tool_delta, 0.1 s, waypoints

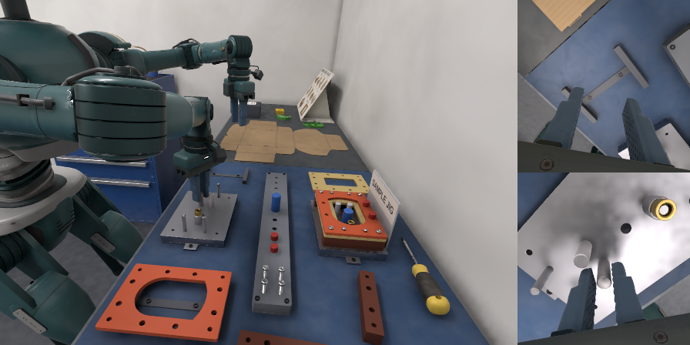R -131 348 588, -1 100 0, -56 0 -83, 18. L -55 224 844, 0 100 0, 55 0 -83, 40. Base. Camera 1202, 2 43 90, 100 -4 0

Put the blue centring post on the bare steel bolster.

R502499494500501500500 L500501499 B500500500
